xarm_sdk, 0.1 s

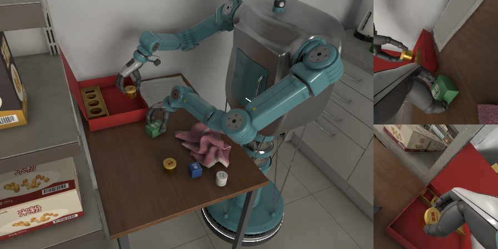R 517 -301 132, 0 0 -100, 100 -1 0, 41, tips 15 17 124, 21 73 125, 4 74 126. L 458 -138 31, 32 11 -94, -32 95 0, 46, tips 15 -15 124, 21 -76 125, 4 -77 125. Base. Camera 755 778 827, -34 -70 -63, -91 40 4
right.set_servo_cartesian([517.2, -300.7, 131.8, -179.8, 0.3, 89.6])
right.set_gripper_position(366)
right.move_thumb(14.7, 17.2, 124.5)
right.move_index(21.1, 73.3, 125.2)
right.move_middle(3.6, 73.7, 125.7)
left.set_servo_cartesian([458.3, -138.3, 30.7, 179.7, 19.7, -161.3])
left.set_gripper_position(406)
left.move_thumb(15.4, -15.5, 124.3)
left.move_index(21.0, -76.0, 125.2)
left.move_middle(4.3, -76.7, 125.1)
base.move(0.0, 0.0, 0.0)

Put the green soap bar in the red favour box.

right.set_servo_cartesian([517.2, -300.5, 132.2, -179.8, 0.3, 89.6])
right.set_gripper_position(237)
right.move_thumb(15.4, 31.3, 122.4)
right.move_index(20.7, 64.8, 123.5)
right.move_middle(3.9, 68.5, 124.5)
left.set_servo_cartesian([458.3, -138.3, 31.0, 179.8, 19.7, -161.3])
left.set_gripper_position(273)
left.move_thumb(16.1, -28.8, 122.5)
left.move_index(21.0, -67.0, 124.2)
left.move_middle(4.4, -70.7, 124.1)
base.move(-0.1, 0.0, 0.0)
